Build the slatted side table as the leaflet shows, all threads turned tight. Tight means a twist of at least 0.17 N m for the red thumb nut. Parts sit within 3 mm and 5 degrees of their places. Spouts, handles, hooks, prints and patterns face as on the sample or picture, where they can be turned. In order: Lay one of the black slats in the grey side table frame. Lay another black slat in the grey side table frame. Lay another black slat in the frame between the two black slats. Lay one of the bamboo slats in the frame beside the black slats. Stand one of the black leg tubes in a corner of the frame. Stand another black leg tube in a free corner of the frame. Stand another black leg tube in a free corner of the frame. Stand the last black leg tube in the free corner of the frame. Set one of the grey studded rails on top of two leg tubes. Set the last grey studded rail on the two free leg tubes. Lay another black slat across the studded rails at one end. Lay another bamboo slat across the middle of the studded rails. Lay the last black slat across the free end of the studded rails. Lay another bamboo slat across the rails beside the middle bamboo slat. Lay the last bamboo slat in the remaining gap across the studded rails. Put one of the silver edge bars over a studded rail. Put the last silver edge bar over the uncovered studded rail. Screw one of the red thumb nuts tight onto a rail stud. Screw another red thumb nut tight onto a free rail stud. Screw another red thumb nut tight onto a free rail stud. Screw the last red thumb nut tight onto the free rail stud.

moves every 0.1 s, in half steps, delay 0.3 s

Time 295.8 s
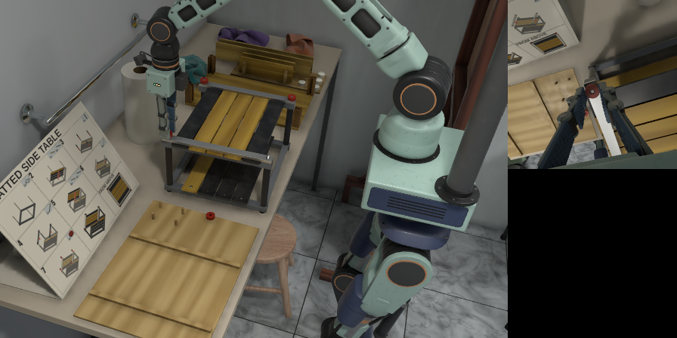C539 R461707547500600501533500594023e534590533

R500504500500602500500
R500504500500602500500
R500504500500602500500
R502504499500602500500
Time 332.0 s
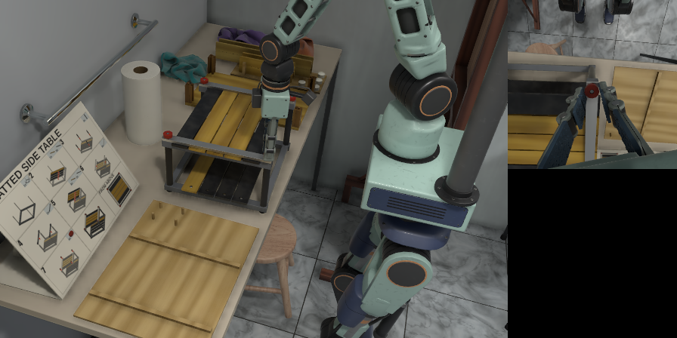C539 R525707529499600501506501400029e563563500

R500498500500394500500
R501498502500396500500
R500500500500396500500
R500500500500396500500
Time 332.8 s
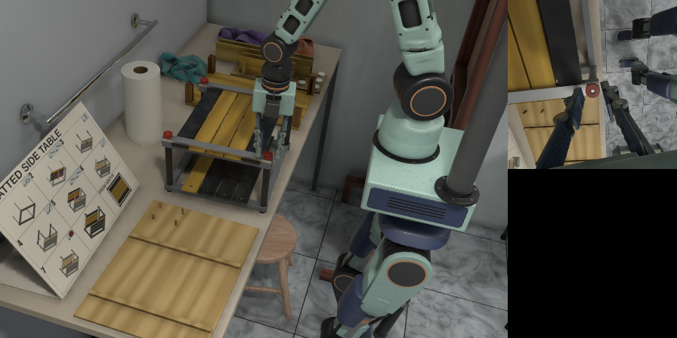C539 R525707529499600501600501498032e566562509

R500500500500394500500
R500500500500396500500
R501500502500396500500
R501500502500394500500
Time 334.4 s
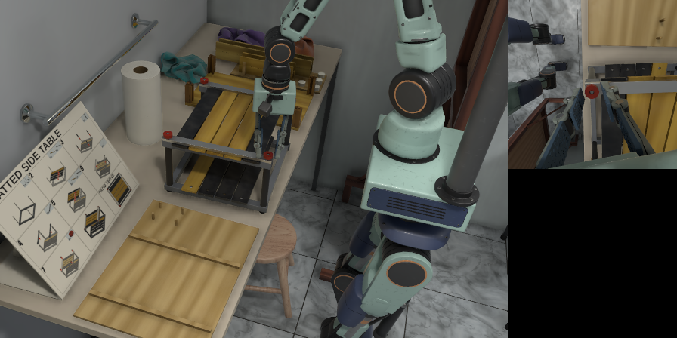C539 R525707529499600500400499494032e572562526

R501500502500404500500
R500500500500442500500
R500500500500480500500
hold
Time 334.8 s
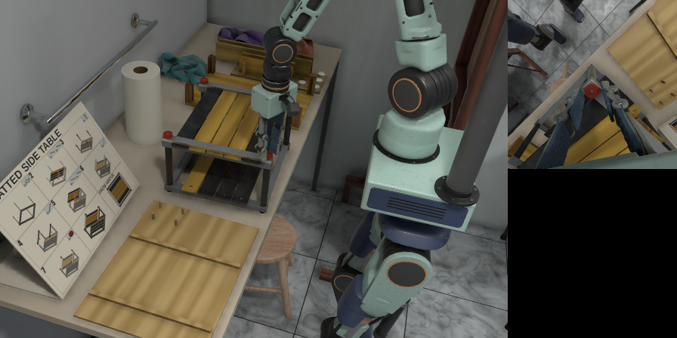C539 R525707529499600501434500425032e573563531

hold
R500500500500514500488
R500500500500532500500
R499500498500564500500
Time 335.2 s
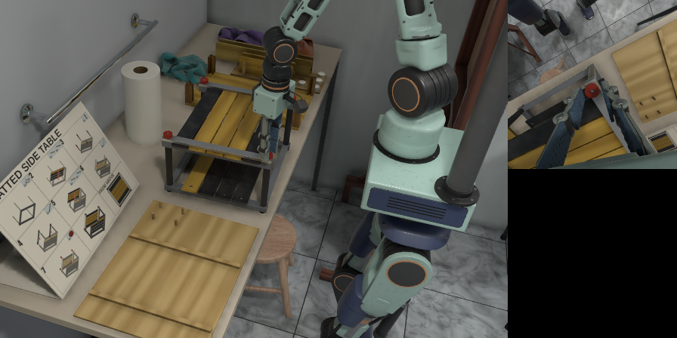C539 R525707529499600501448500414032e574563534

R499502498498590501500
R499502498498602501495
R499502498500606500500
R499502498500604500500
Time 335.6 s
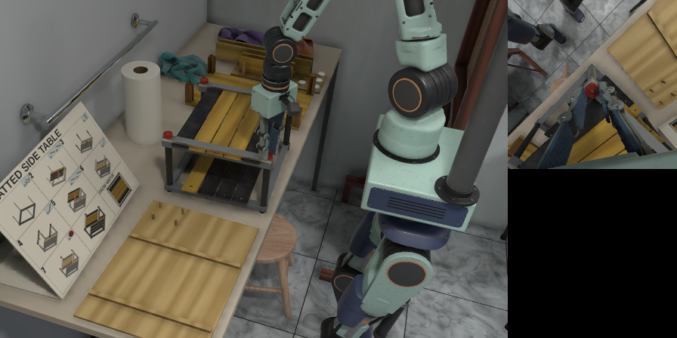C539 R525707529499600501422500438023e573563531

R499500498500606500500
R499502498500606500500
R499502498498606501500
R497502499498604501500
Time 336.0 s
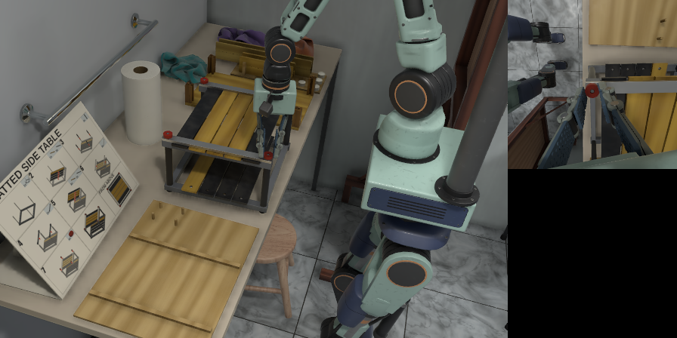C539 R525707529500600501401499512022e572562526

R496502497500604500500
R496502497500604500500
R497502499498606501500
R497502499498606501500
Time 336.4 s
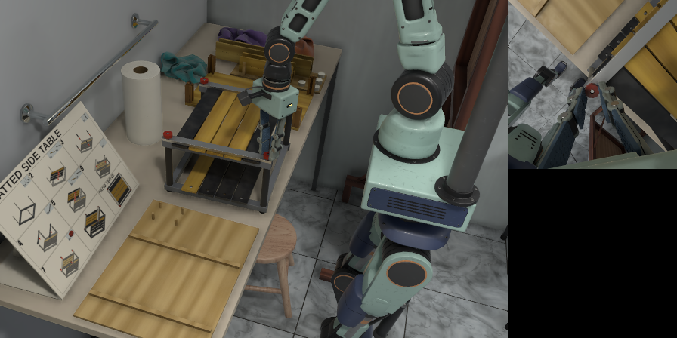C539 R525707529499600500440499580022e570561521

R497502499498606501500
R497502499498606501500
R497502499498604501500
R497502499498604501500
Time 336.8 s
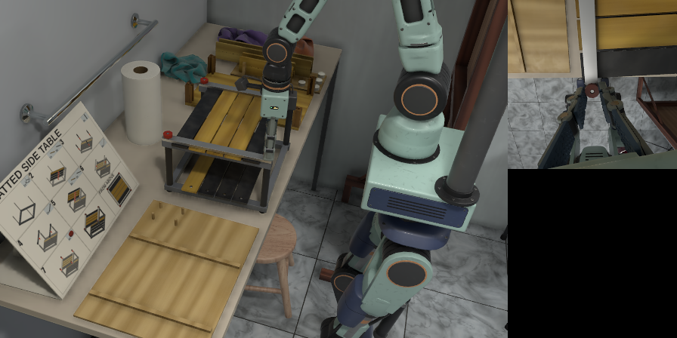C539 R525707529500600500516500599022e569561517

R497502499500606500500
R497502499500606500500
R497502499500604500500
R498502501500606500500
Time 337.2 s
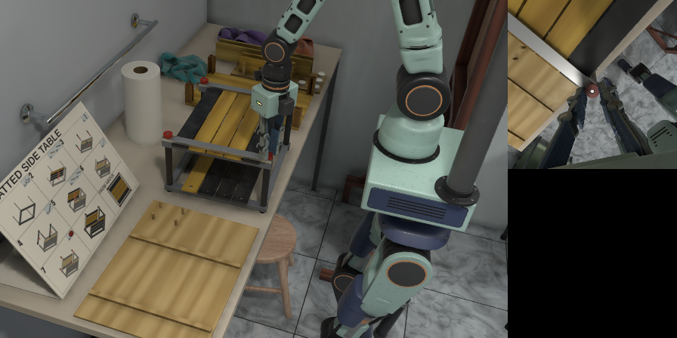C539 R525707529500600500576500565022e568561513

R498502501500606500500
R500502500500606500500
R500502500500604500500
R500502500500604500500
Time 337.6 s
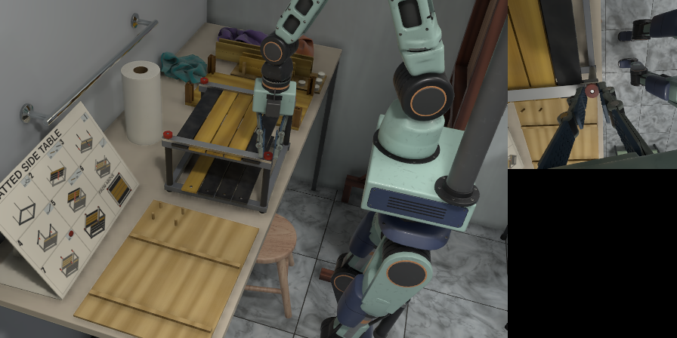C539 R525707529499600500598501480022e566562509

R500502500500606500500
R499502498500606500500
R499502498499598498500
R499502498499562498500
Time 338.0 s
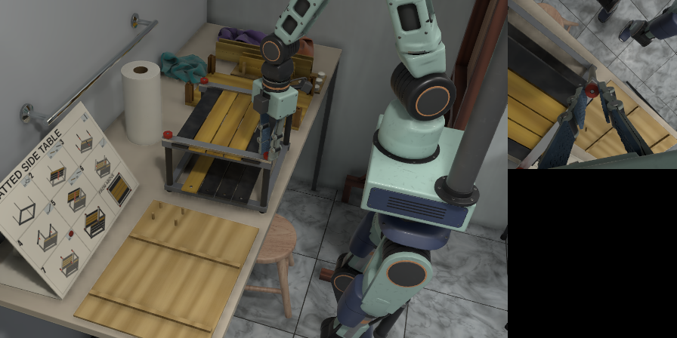C539 R525707529499600500554501416022e565562504

hold
hold
hold
R501502497500486500510
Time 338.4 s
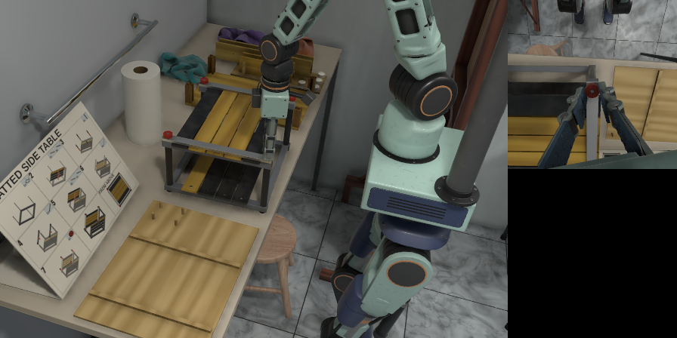C539 R525707529500600501500501400022e563563499

R501502497500466500509
R500502500500436500500
R501500502498410501500
R500498500498398501500
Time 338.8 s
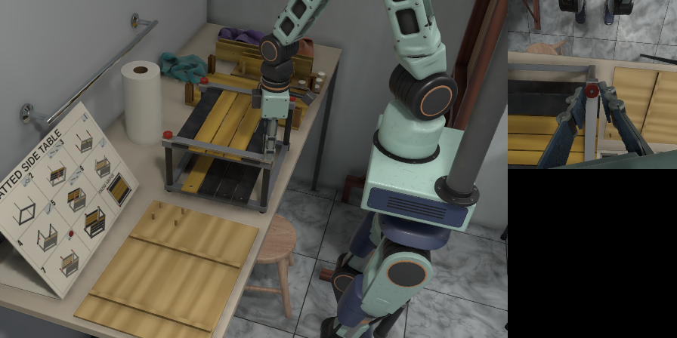C539 R525707529500600501507501400029e563563499

R500498500500396500500
R500500500500396500500
R500500500500394500500
R500500500501394502500
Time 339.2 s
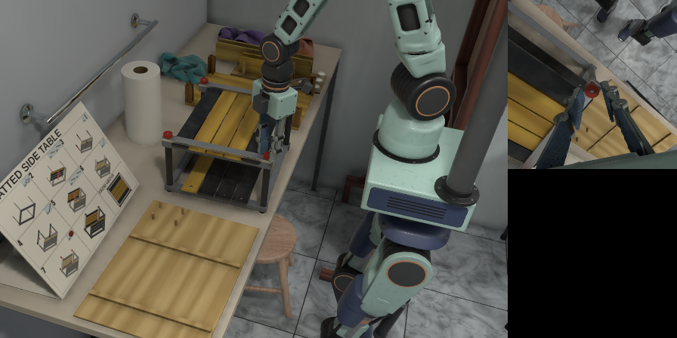C539 R525707529499600500568500427031e564562504

R500500500501394502500
R500500500500396500500
R500500500499396498500
R500500500500394500500
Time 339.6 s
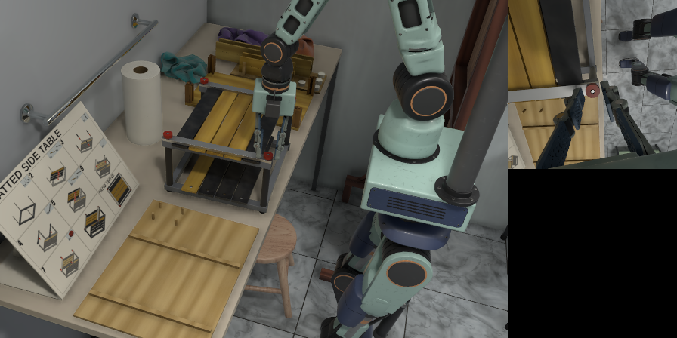C539 R525707529499600501600501499031e566562508

R500500500500394500500
R500500500500396500500
R500500500500396500500
R500500500500396500500
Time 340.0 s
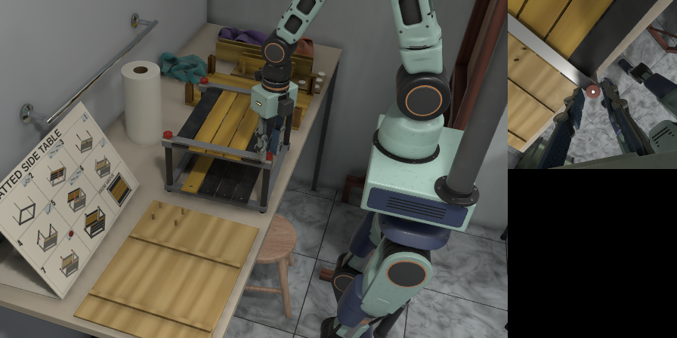C539 R525707529499600500570500572031e567561513

R500500500500402500500
R500500500500438500500
hold
R500500500500498500500
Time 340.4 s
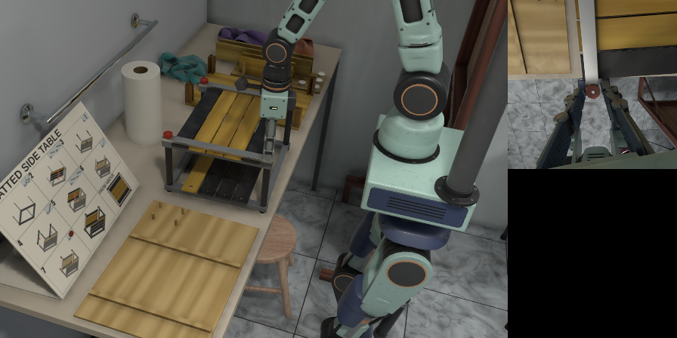C539 R525707529499600500498500600031e569561517

hold
R500500500500504500488
R500500500500514500500
R500500500500530500500
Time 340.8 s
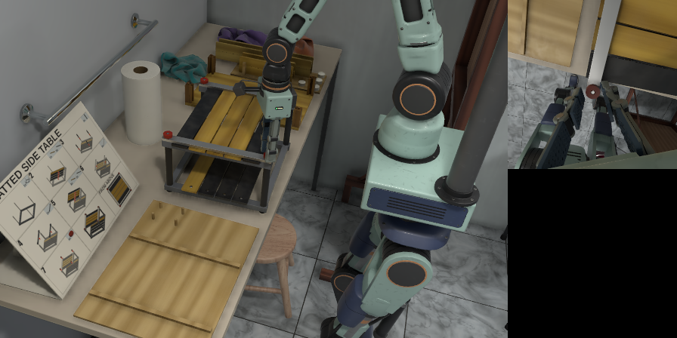C539 R525707529499600500480500598031e569561518

R500500500500560500500
R502500499500588500500
R502500499500598500500
R501500497500602500496
